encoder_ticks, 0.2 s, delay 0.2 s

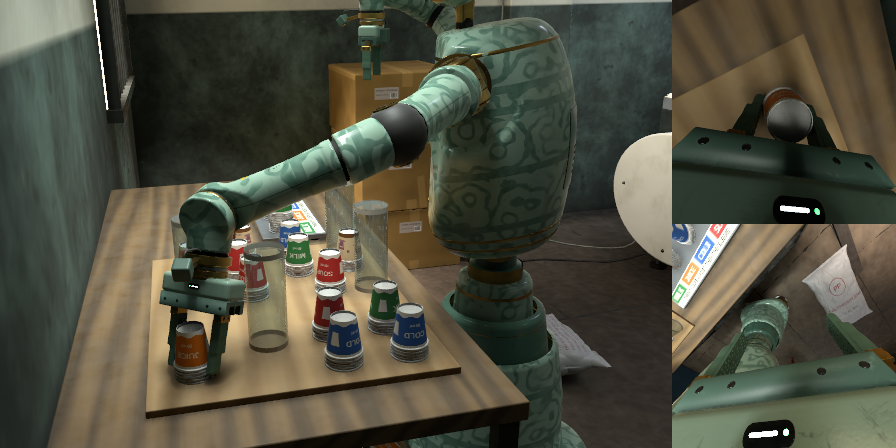R joints 146 63 -103 126 -101 125 -160, 350 -263 327, 0 0 -100, 0 -100 0, 110. L joints 73 84 -84 62 98 -70 84, 388 758 35, 5 35 -94, 99 -17 -1, 55. Torso joints 273. Base. Camera -34 1534 519, 25 -92 -31, -97 -26 -2
3709,2761,877,3485,904,3470,233,110,2877,3003,1090,2748,3159,1246,3007,55,273,0,0,2048

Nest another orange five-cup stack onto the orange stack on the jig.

3710,2762,877,3485,904,3471,232,110,2891,3016,1101,2768,3157,1215,3020,54,273,0,0,2048
